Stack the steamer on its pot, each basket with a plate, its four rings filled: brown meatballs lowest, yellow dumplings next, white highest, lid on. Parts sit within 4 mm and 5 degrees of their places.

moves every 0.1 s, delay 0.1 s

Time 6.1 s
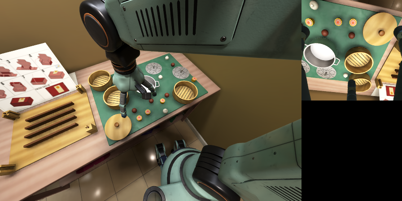C561 R484586302500600500401500485142t500418647i571541647m429541647e554505253

hold
R500498500
R500491500e500492500
R500483500e500483499
R500477501e500478499
R500474502500500500500e500478499
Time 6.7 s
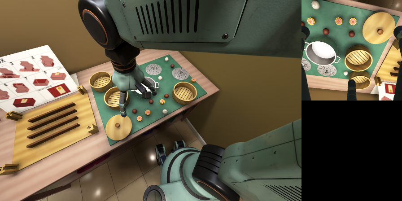C561 R484584302500600500401500485142t500418647i571541647m429541647e554505253

R500476501e500478499
R500479500e499477499
R499480501501500500500e499476499
R499480501e498476499
R500481500e498477499
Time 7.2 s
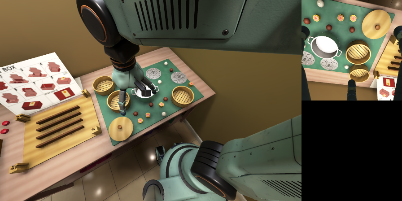C561 R484584303499600501401500485142t500418647i571541647m429541647e553506253

R501483500499500500500e498477499
R501490499e496479500
R500497499499500500500
hold
hold
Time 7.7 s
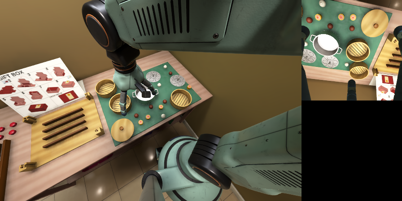C561 R484587304500600500401500485142t500418647i571541647m429541647e552504252

hold
hold
R499508504t500505500i495497500m505497500
R497520504500501500500t500512500i490494500m510494500
R495534505500503500500i490494500m510494500
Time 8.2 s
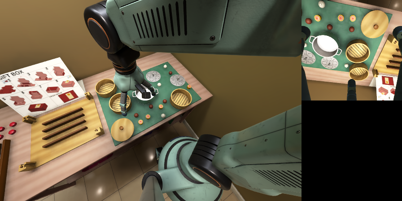C561 R484589304500600500401500485141t500421647i568539647m432539647e551504254

R494544506500505500500t500509499i491495499m509495499
R494550508500506500500t500506500i491495500m509495500
R493553508501506500500t500506500i490495500m510495500
R493554508501506500500t500506500i490494500m510494500
R493553508500507501500t500507500i490494500m510494500
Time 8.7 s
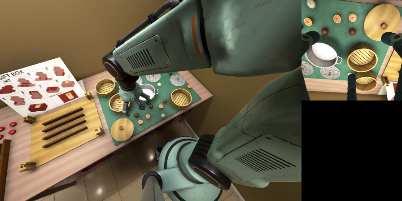C561 R480618308500600500400500496104t500436647i551529647m449529647e537506266

R494554508500507501500t500508500i490494500m510494500
R494553508501506500500t500508500i490494500m510494500
R493551507501506500500t500508500i490494500m510494500
R493547507501505501500t500508500i490494500m510494500
R495537506500504501500t500509500i490494500m510494500
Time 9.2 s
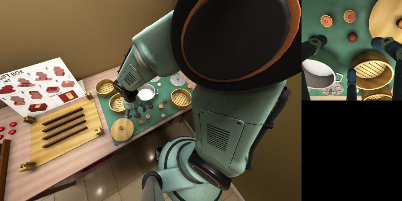C561 R477644312500600500400500507077t500447647i538522647m462522647e522513278

R497525504t500511500i495497500m505497500
R499512502t500512500i496498500m504498500
R500503500501500500500t500512500
Rt500505498i490495497m510494497
Rt500504500i499500500m501499500
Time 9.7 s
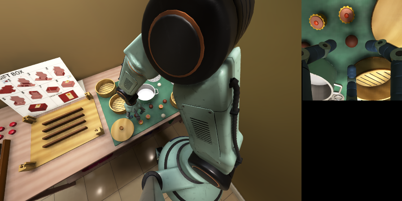C561 R475653314500600500400500509054t500464647i530517647m470517647e515519285

R500501501t500504500i496498500m504498500
R500506501t500503501i498498501m502499501
R500513501t500504500m504498500
R499521502t500505500i496497500m504498500
R499527502t500505500i496498500m504498500
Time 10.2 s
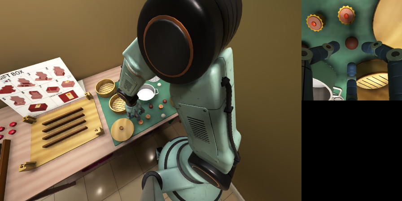C561 R475659314500600500400500509040t500470646i523513647m477513646e511522288

R500524501t500505500i496498500m504498500
R500518500t500505500i496498500m504498500
R500513500t500505500i496498500m504498500
R500510500t500505500i496498500m504498500
R500505500t500505500i499500500m499500500
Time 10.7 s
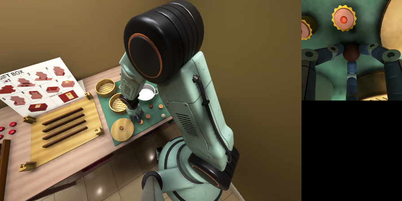C561 R475668315500600501400500509028t500477647i519511647m482511647e506528292

Rt500502499i496498498m503498498
Rt500505497i492495496m508495496
Rt500507496i488492494m513492494
R500499500i489493495m512493495
R500491500m511494495
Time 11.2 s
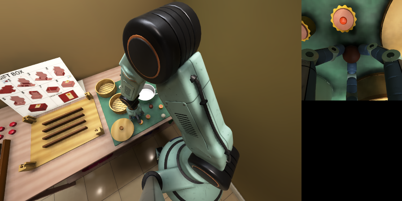C561 R475669314500600501400500509026t500478646i518510646m483510646e506528292

R500482503t500508497
R498472514
R496466527
R494467539
R493472545
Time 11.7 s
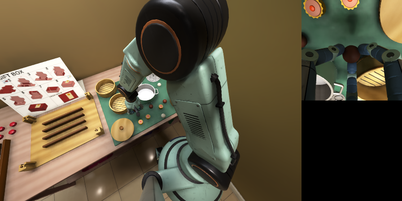C561 R473654325500600500400500509026t500478646i518510646m483510646e513523291

R492477549
R491481551
R491486553
R491491553
R492495553
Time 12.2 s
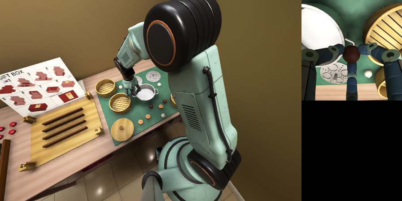C561 R469645353500600500400500509026t500478646i518510646m483510646e513529300

R491498554
R491503554
R492508554
R492512553
R491516550501500501500i488495495m509494496
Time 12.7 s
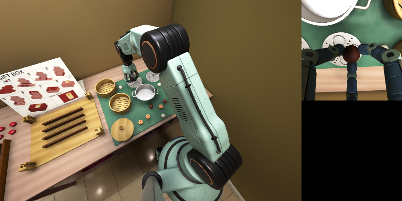C561 R465646379500600500400500509026t500478646i518510646m483510646e510544313

R492522547
R493525542
R495523530
R497518516
R498510507
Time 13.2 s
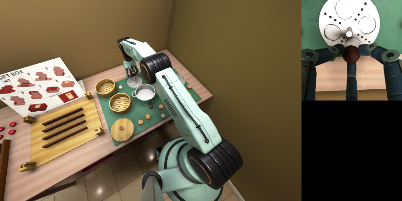C561 R462657400500600499400500509026t500478646i517510646m482510646e506574327

hold
hold
hold
R496504501m511494495
R493509502
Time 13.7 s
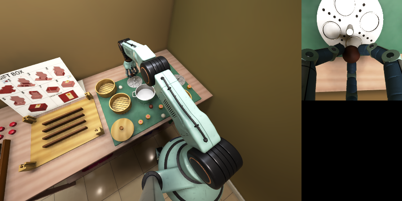C561 R461659401499600500400499509026t500478646i517510646m482510646e506579328

R495515501
R498517501500501500500
R499514501
R500510500
R500504500
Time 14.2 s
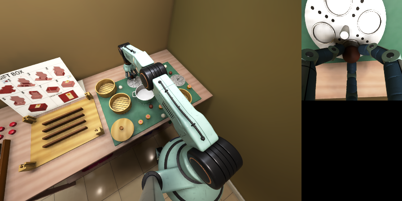C561 R460667402500600500401500510026t500478646i518510646m482510646e504588329

R500502500
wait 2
Rt500506498i492496496m508496496
R500501500t500502499i497498499m503499499
Rt500499500i501501500m499500500
R500500500t500497500i503502500m497501500
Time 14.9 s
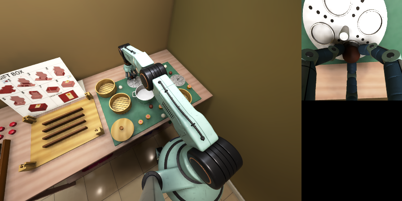C561 R460668402500600500401499510027t500477646i518511646m482511646e504588329

R500494500t500495500i504503500m496502500
R501486500t500488500i511506500m489506500
R508477501t500492500i509505500m491505500
R518471503
R533476506500499500500
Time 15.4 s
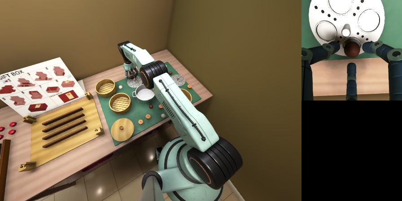C561 R462660402499600500401499510049t500467646i528516646m472516646e507579329

R546485508
R551493508500499500500
R552497509500498500500
R552501509
R553503509500499499500
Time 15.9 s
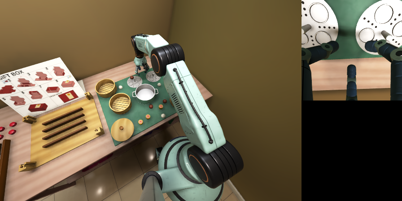C561 R487655407499600501400499507051t500467646i529517646m471517646e521564331

R551503508500499499500
R551503508
R552502509500499500500
R552502509500498500500
R552503509
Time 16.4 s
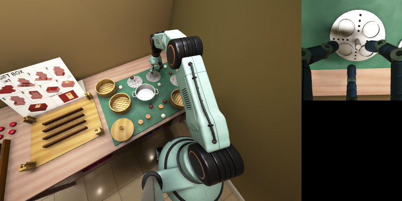C561 R513656411499600501400499506051t500467646i529517646m471517646e532560332

R552503509500499499500
R549503509
R546502508500499500500
R536502506
R524501504
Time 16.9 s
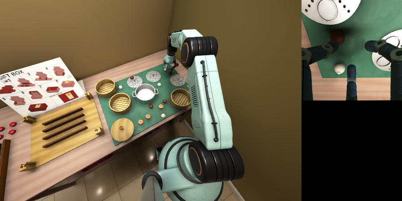C561 R542658416499600500400499503051t500467646i529517646m471517646e548562335

R511501502
hold
R500500500
R500500500
R500501500t500504500i496498500m504498500
R499507499
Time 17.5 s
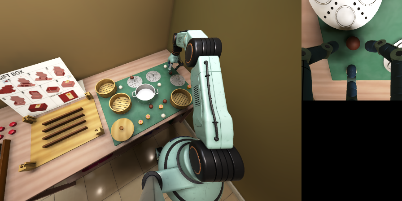C561 R547658417499600500400499503051t500467646i529517646m471516646e549563336

R499514499i496498500
R499518499t500504500i496498500m504498500
R499519500i496498500m504498500
R500516499t500504500i496498500m504498500
R500511500t500504500i496497500m504498500
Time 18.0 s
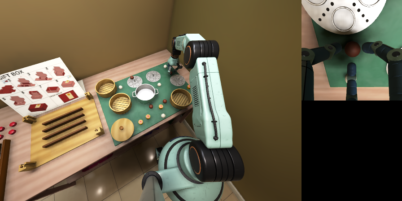C561 R546666416499600500400499503038t500473646i523514646m477513646e549567337

R500506500i496497500m504498500
Rt500504500i496497500m504498500
Ri499499500m504498500
Rt500504501i501501500m499500500
R500499500t500501500i497499499m502499499
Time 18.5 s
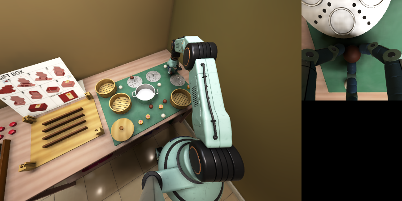C561 R546668416499600500400499503029t500478647i521511647m480511647e549568338

R500492500t500503498i492496497m507496497
R497483499t500504497i490494496m510495496
R483477494m509496497
R467476490i492496497
R455481486t500505498
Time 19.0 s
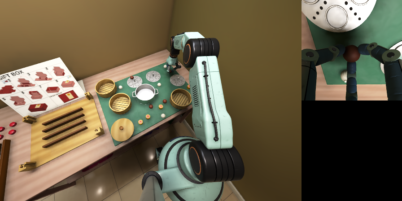C561 R539660414499600501400499503026t500479646i518510646m482510646e545561335

R450487484
R448492483m508496496
R448494483i492496496
R449494483
R449495483i491495496
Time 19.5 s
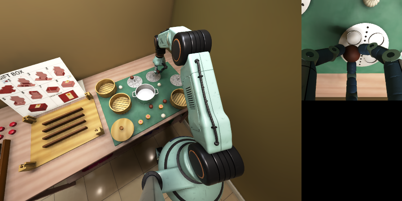C561 R511655405500600501400500503026t500479646i518510646m482510646e532554329

R448495483t500506498
R448495483m509496496
R449495483
R449495484
R448497484500499500500
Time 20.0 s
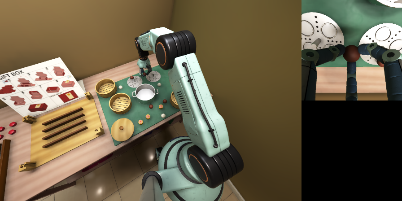C561 R483652396500600501400500503026t500479646i518510646m482510646e517554324

R449501483i491495496m510495496
R452507484t500507498
R457513486i490494496
R471518491
R486517496
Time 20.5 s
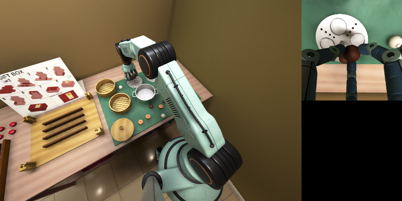C561 R460655388500600500400500502026t500479646i518510646m482510646e506560321

R496510499
hold
R500500500
R500500500
R500502500
R501508500
